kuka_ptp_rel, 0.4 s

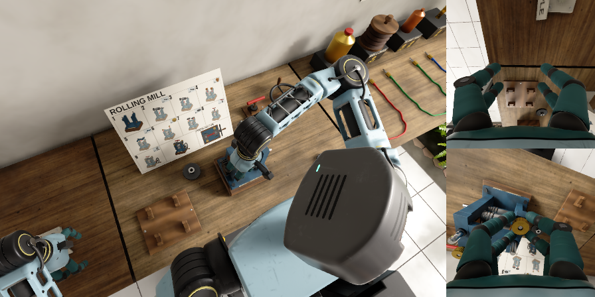R joints 102 19 -85 123 104 -91 -2, 281 5 232, 0 0 -100, -29 96 0, 15, tips 19 -15 131, 19 16 131, -19 15 131, -19 -15 131. L joints -48 60 71 115 -101 115 -3, 268 534 201, 0 0 -100, 100 1 0, 61, tips 19 39 131, 19 -39 131, -19 -39 131, -19 39 131. Torso joints 713. Base. Camera 104 183 915, 35 -21 -91, -44 -90 4

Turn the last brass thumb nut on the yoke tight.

R: PTP_REL {A1 -4.02, A2 -0.17, A3 2.79, A4 -0.05, A5 -1.94, A6 -2.89, A7 -49.97}
R: GRIP(15.0)
L: GRIP(61.6)
